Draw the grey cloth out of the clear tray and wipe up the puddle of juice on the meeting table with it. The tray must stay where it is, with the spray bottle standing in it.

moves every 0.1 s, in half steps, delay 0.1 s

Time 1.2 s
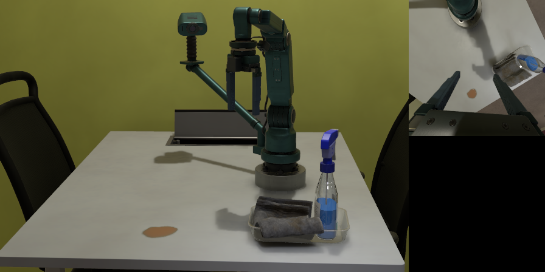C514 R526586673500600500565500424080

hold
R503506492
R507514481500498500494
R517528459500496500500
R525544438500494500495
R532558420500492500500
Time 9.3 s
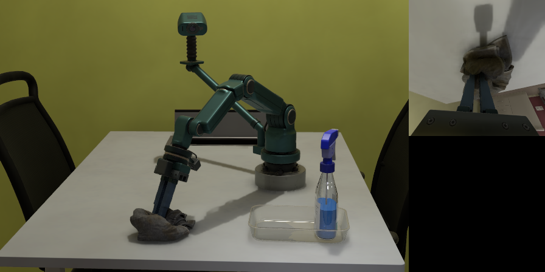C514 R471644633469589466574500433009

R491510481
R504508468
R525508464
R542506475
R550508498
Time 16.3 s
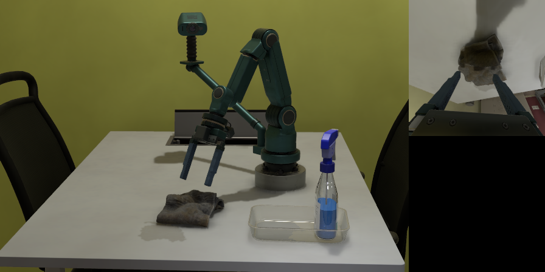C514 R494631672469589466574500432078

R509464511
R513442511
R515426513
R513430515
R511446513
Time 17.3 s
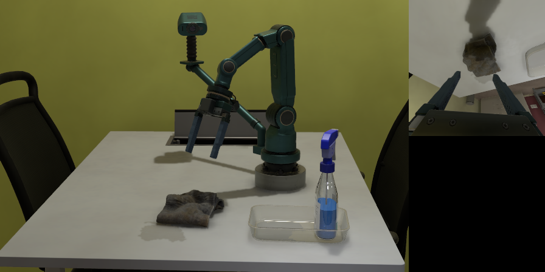C514 R498615676469589467574500432078

hold
hold
hold
hold
hold
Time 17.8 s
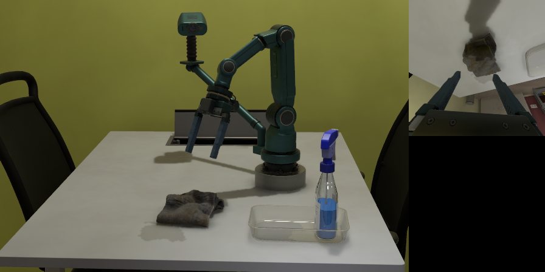C514 R498615676469589467574500432078

hold
hold
hold
hold
hold
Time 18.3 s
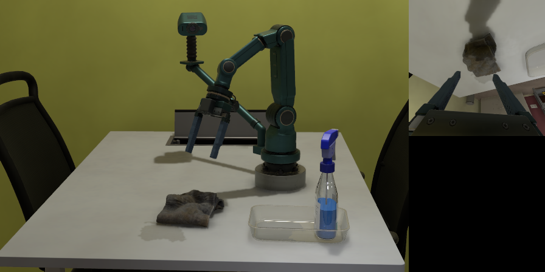C514 R498615676469589467574500432078

hold
hold
hold
hold
hold
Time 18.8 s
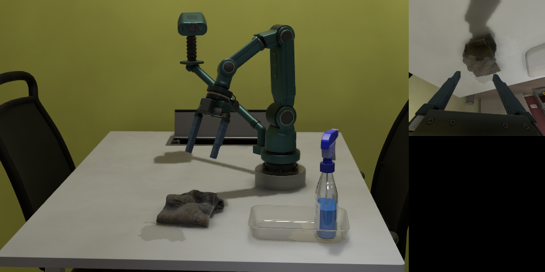C514 R498615676469589467574500432078

done
